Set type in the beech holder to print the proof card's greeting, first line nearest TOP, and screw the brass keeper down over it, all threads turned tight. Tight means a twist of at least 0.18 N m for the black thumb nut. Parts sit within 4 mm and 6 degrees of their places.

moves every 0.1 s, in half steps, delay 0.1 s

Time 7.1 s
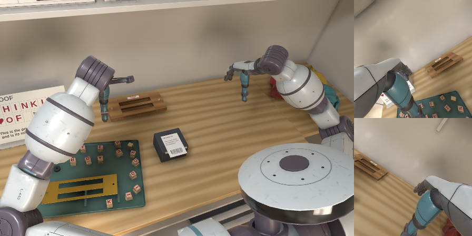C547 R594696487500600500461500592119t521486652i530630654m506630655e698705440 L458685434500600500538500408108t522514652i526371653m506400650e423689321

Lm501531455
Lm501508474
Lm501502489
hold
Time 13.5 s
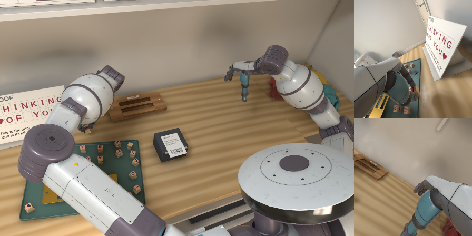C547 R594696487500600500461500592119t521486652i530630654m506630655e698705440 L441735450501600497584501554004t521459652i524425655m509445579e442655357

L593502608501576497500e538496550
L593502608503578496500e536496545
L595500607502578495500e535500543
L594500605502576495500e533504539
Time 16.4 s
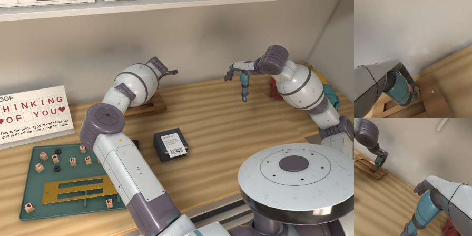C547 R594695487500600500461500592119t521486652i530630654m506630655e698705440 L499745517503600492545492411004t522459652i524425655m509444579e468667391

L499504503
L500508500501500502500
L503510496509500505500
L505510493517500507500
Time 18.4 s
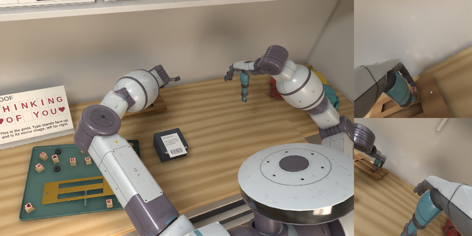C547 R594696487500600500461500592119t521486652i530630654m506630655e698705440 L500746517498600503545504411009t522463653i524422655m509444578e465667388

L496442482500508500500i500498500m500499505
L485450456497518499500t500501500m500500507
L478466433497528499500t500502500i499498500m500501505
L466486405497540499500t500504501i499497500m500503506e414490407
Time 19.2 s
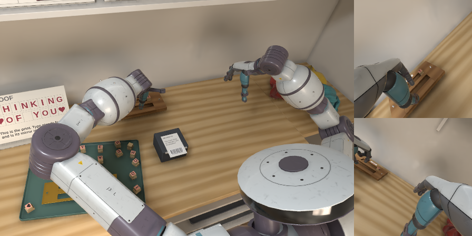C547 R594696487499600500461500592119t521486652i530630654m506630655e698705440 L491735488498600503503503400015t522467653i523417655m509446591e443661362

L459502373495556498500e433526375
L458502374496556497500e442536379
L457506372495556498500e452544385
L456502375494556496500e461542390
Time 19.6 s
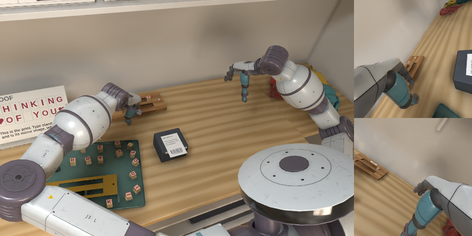C547 R594696487499600500461500592119t521486652i530630654m506630655e698705440 L482735462498600502464501407016t522467653i523417655m509445593e429666336

L458506376494554496500e468542400
L463504389496550497500e477530413
L470510403496544497500
L479522430495532498500
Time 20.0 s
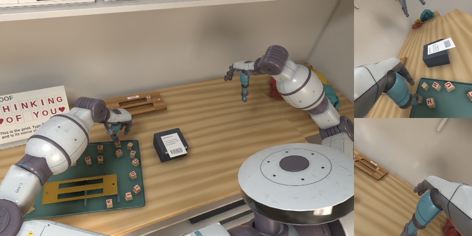C547 R594696487499600500461500592119t521486652i530630654m506630655e698705440 L474735438499600502433501426016t522467653i523417655m509445593e422674314

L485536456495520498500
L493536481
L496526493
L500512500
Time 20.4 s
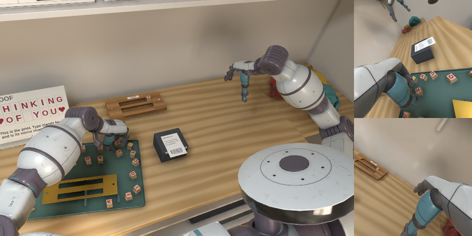C547 R594696487500600500461500592119t521486652i530630654m506630655e698705440 L472741430500600500424500434016t522467653i523417655m509445593e421679307

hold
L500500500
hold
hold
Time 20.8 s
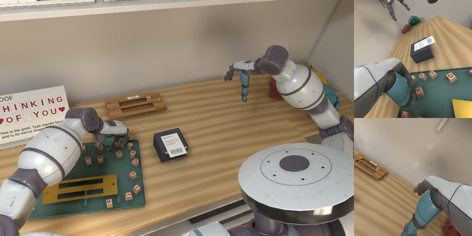C547 R594696487500600500461500592119t521486652i530630654m506630655e698705440 L472742430500600499425500434016t522467653i523417655m509445593e421679307

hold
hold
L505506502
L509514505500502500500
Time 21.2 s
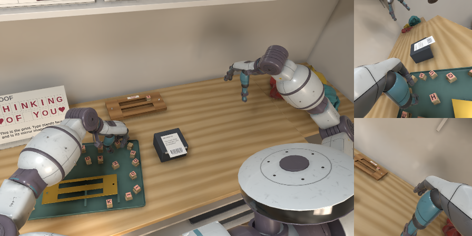C547 R594696487500600500461500592119t521486652i530630654m506630655e698705440 L472742430500600499425500434016t522467653i523417655m509445593e421679307

L509520505
L506520504
L503518501
L502516499
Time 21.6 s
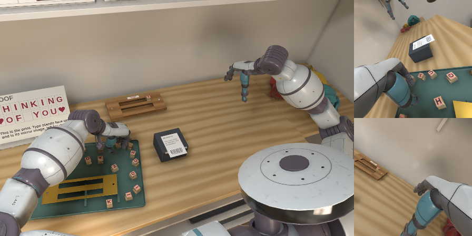C547 R594696487500600500461500592119t521486652i530630654m506630655e698705440 L474746430500600499424500435016t522467653i523417655m509445593e421680309

L499514498
L500512500t500499500i500502500
L500508500t500496500i501506500e500496500
L500504500t500492500
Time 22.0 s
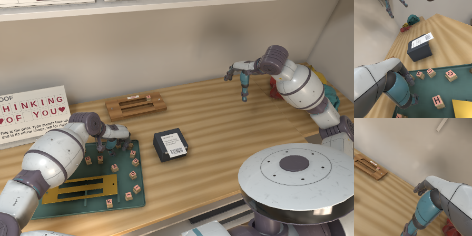C547 R594696487500600500461500592119t521486652i530630654m506630655e698705440 L474749430500600499424500435015t522467653i523418655m509445593e421681309

L500502500t500491500i501506500
Lt500497500i501505500
Lt499497500i500504500
Lt500499499i500503499
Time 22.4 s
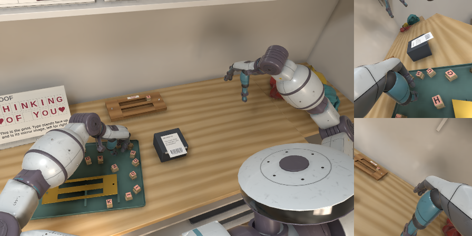C547 R594696487500600500461500592119t521486652i530630654m506630655e698705440 L474749430500600499424500435003t522459653i524425655m509445593e421681309

Lt501493498i501507498m500500497
Lt500499500i500501500m500501500
Lt500499500i500502500
Lt500494499i501506498m500500498
Lt499504501i499495501m500499501
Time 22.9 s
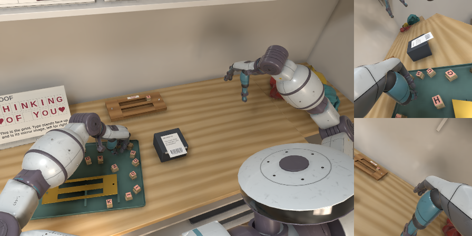C547 R594696487500600500461500592119t521486652i530630654m506630655e698705440 L474749430500600499424500435000t522456652i524429654m509446592e421681309

Lt500509501i499489501
Lt500514501i498485501m500500502
Li499491500
hold
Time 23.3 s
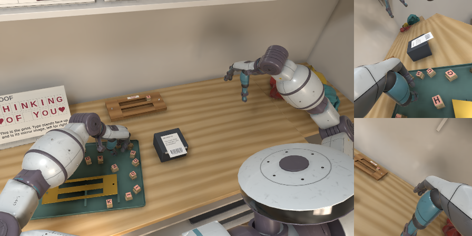C547 R594696487500600500461500592119t521486652i530630654m506630655e698705440 L474749430500600499424500435009t521462653i524421655m509445593e421681309

hold
hold
L500496500
L500492500
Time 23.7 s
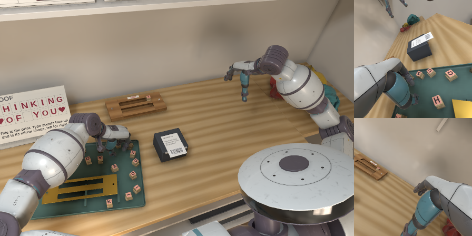C547 R594696487500600500461500592119t521486652i530630654m506630655e698705440 L474749430500600499424500435015t522467653i523417655m509445593e421681309

L500480500
L497472499
L492468497
L487474495
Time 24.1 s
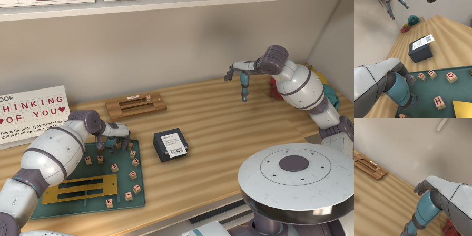C547 R594696487500600500461500592119t521486652i530630654m506630655e698705440 L473745430500600500424500435015t522467653i523417655m509445593e421680308

L489486496
hold
L500500500
hold
hold
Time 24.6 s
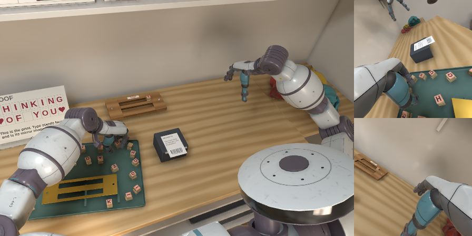C547 R594696487500600500461500592119t521486652i530630654m506630655e698705440 L472742430500600499424500435015t522467653i523417655m509445593e421679307

L501492493
L500484482
L497484459500502500500e497494459
L494492438e497496439
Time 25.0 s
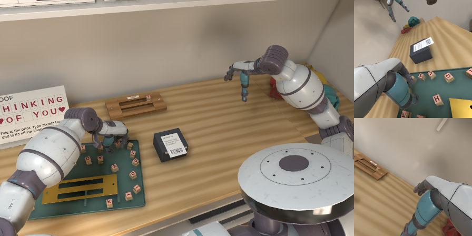C547 R594696487500600500461500592119t521486652i530630654m506630655e698705440 L472740427500600500424500435015t522467653i523417655m509445593e421679305

L491500424500502500500
L490506427
L492510448
L496516473
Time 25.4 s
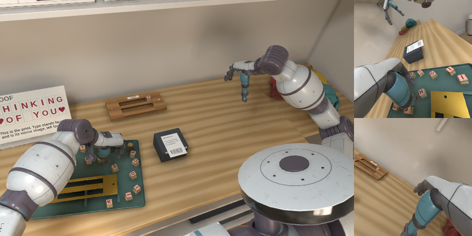C547 R594696487499600500461500592119t521486652i530630654m506630655e698705440 L470740413500600500423500436015t522467653i523417655m509445593e421680291

L498512492
L499504498
hold
L500500500500502500500
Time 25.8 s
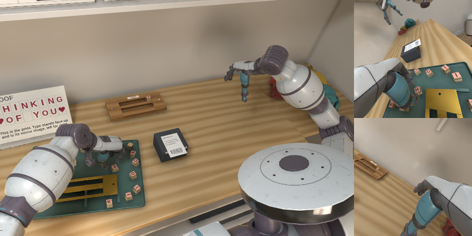C547 R594696487500600500461500592119t521486652i530630654m506630655e698705440 L470742410500600500423500436015t522467653i523417655m509445593e421682288

hold
hold
hold
L505506502
L511512504
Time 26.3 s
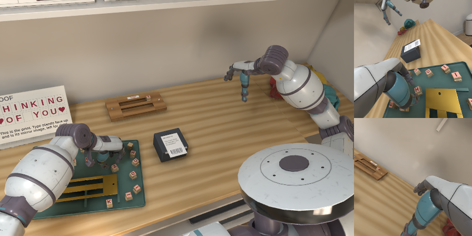C547 R594696487500600500461500592119t521486652i530630654m506630655e698705440 L470742411500600500423500437015t522467653i523417655m509445593e421682288

L512518505498500501500
L506518504
L503518501
L500516500
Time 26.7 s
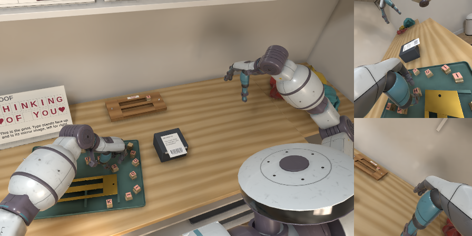C547 R594696487500600500461500592119t521486652i530630654m506630655e698705440 L472745411500600499423499437015t522467653i523417655m509445593e421682290

L500514500
L500512500t500499500i500501500
L500508500t499496500i500504500
L500504500t500492500i501508500
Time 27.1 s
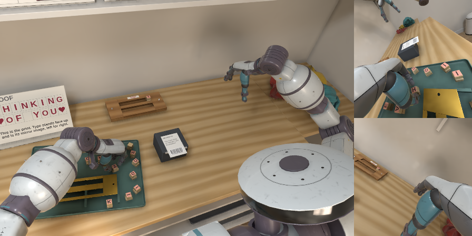C547 R594696487500600500461500592119t521486652i530630654m506630655e698705440 L472748411500600499423499437015t522467653i523417655m509445593e421683290

L500502500t500499500i500502500
Lt501496499i501504499m500500499
Lt501490497i502509497m500501496
Lt501484496i502515496
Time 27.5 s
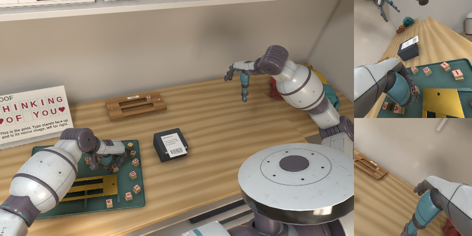C547 R594696487500600500461500592119t521486652i530630654m506630655e698705440 L472749411500600499423499437008t522462653i524422654m509446593e421683290

Lm500500496
Lm500500496
Li502514496m500500496
Lt501486496m500500496
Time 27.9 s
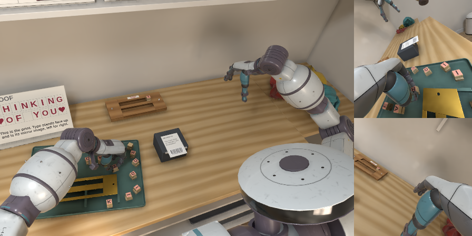C547 R594696487500600500461500592119t521486652i530630654m506630655e698705440 L472749411500600499423499437003t521459652i524425654m509446588e421683290

Lt502486496m500500496
L500492500
L500482500m500500496
L502458504
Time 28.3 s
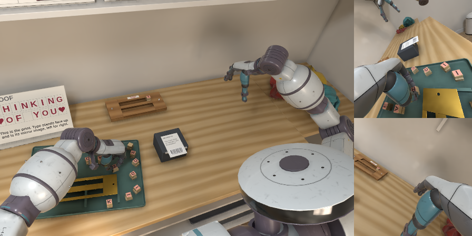C547 R594696487500600500461500592119t521486652i530630654m506630655e698705440 L472748411500600499423499437003t521459652i524426654m509446583e421683290

L505440511500496500500e500478509
L509438531500488500500m500499498
L514452556498478501500
L520476586497468499500
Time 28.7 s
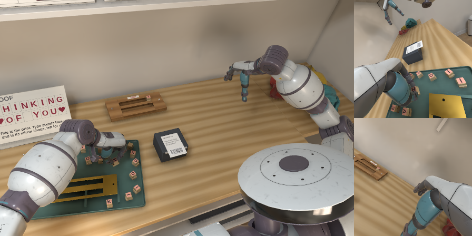C547 R594696487500600500461500592119t521486652i530630654m506630655e698705440 L472738414500600499425499434003t521459652i524426654m509446580e421679292

L523492609497460499500e506472589
L527502623498454501500e511466604
L528500629499452503500e518464614
L531500630499450503500e526466621
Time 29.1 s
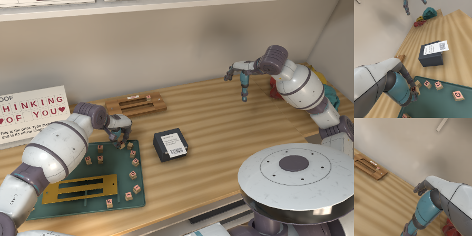C547 R594696487500600500461500592119t521486652i530630654m506630655e698705440 L477735435501600496445497416004t521459652i524426654m509445579e422674310

L530500632501450502500e534462617
L530502632501450502500e543464624
L529504631500450504500e550472625
Re500498500 L530498632500450504500e560468626
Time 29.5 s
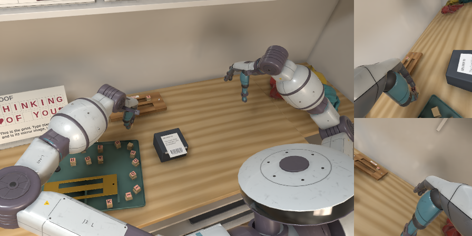C547 R594696487500600500461500592119t521486652i530630654m506630655e698705440 L483735461502600494478494403004t521459652i524426654m509445579e429667335

L531502630500450504500e571474626
L529504631500450504500e579482624
L529500631500452504500e590484623
L527500623500454504500e596492618
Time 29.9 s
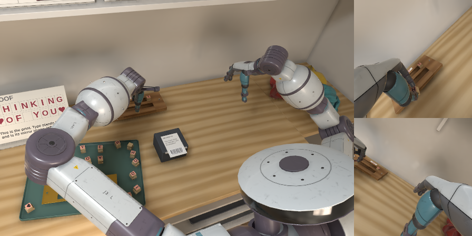C547 R594696487500600500461500592119t521486652i530630654m506630655e698705440 L489735488503600492513492401004t521459652i524426654m509445579e443662362

L525504608498458505500e596500604
L518506585501468506500e580502581
L512512556503478505500e556508555
L505516529502488504500e529510528
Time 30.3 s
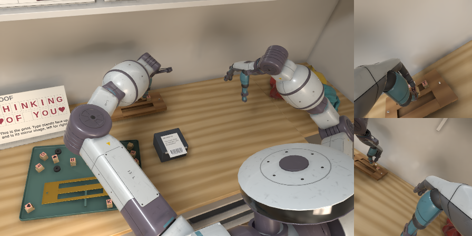C547 R594696487500600500461500592119t521486652i530630654m506630655e698705440 L494736511504600491541490409004t521459652i524426654m509445579e462661383

L501520511e512508512
hold
L500508500
hold
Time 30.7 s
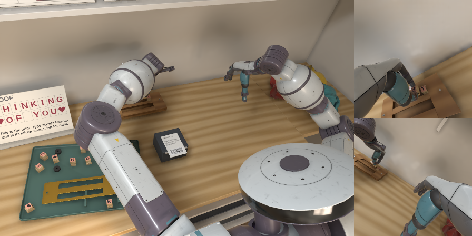C547 R594696487500600500461500592119t521486652i530630654m506630655e698705440 L494739514503600491546491411004t521459652i524426654m509445579e466663387

hold
hold
hold
L498506501
L498514501502498499500
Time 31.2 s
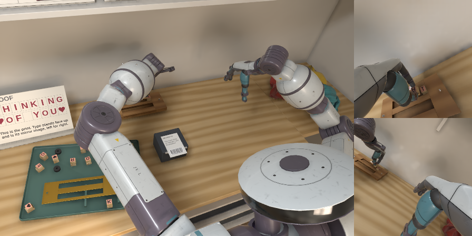C547 R594696487500600500461500592119t521486652i530630654m506630655e698705440 L494739515503600492545491411004t521459652i524426654m509445579e466663388

L501520502
L501522502
L500518500
L500514500
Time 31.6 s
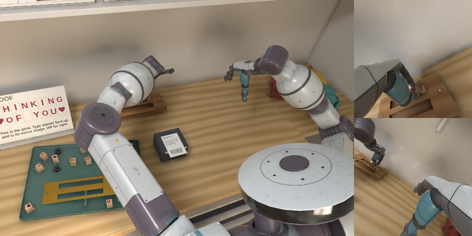C547 R594696487500600500461500592119t521486652i530630654m506630655e698705440 L494742515503600493546492412004t521459652i524426654m509445579e465665388

hold
L499504503
L498502505
L498502505
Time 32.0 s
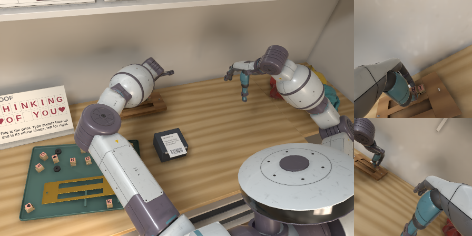C547 R594696487500600500461500592119t521486652i530630654m506630655e698705440 L494744515503600493546492412004t521459652i524426654m509445579e465666388

L499504503
L498508501501500502500
L501510497509500505500
L504508494517500507500e482488482
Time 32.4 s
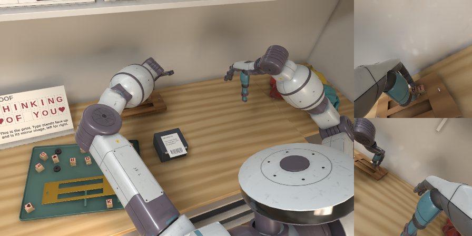C547 R594696487500600500461500592119t521486652i530630654m506630655e698705440 L494745515503600492546492412004t522459652i524426654m509445579e466667389

L505506493517500507500e485484483
L507504496513500505500
L506504499
hold
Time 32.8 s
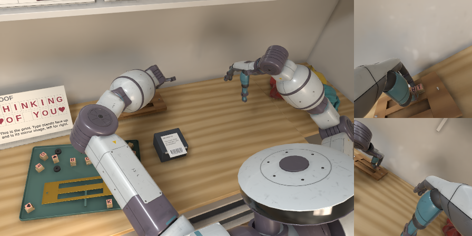C547 R594696487500600500461500592119t521486652i530630654m506630655e698705440 L495747515498600503546503411004t522459652i524426654m509445579e463665386

hold
hold
hold
L501500502t501493498i501507498
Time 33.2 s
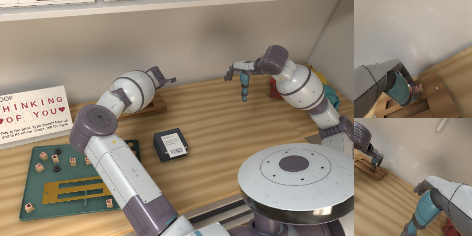C547 R594696487500600500461500592119t521486652i530630654m506630655e698705440 L495747515498600504546504411004t521459652i524426654m509445579e463665386

L499500503t501500500i500501500
Lt500501500i500499500
hold
L501500502t500500499i500499500
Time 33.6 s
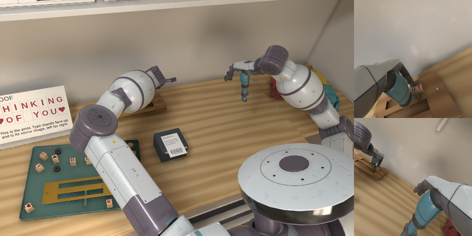C547 R594696487500600500461500592119t521486652i530630654m506630655e698705440 L495747515498600504546504411006t521461653i524424655m509445579e463665386

L501498502t500501500i500499500
L500490500t500502500i499498500
L499478498500502500500t500502500
L500458491500504500500t500501500i499497500m500502504
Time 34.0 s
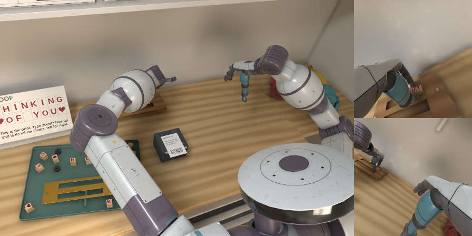C547 R594696487500600500461500592119t521486652i530630654m506630655e698705440 L495745515498600504546504411008t521463652i523423655m509445579e463664386

L499442480500506500500i500498500m500501509e483468475
L498448454498514501500t500501501i500498500m500499507e465466457
L495468427498524501500m500500504e443474434
L491488400498534501500m500500503e423488413
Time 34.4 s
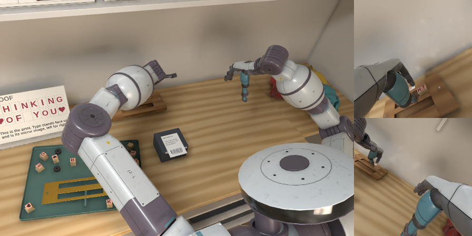C547 R594696487499600500461500592119t521486652i530630654m506630655e698705440 L495735509498600504539504408011t521464653i523420655m509445586e459659381

L487498379497542499500m500500503e415494395
L489502369496546500500e416498385
L491502364495546498500m499500503e420508379
L493504365495546498500m499500503e429512379
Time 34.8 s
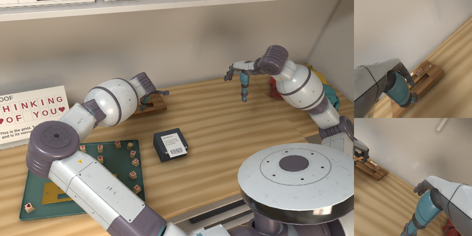C547 R594696487499600500461500592119t521486652i530630654m506630655e698705440 L493734484497600504511504401011t521464653i523420655m509446589e443657360

L490502367495546498500e438514379
L490504367495548498500m500500502e443522376
L489502365496548497500e452524376
L491502364496546497500
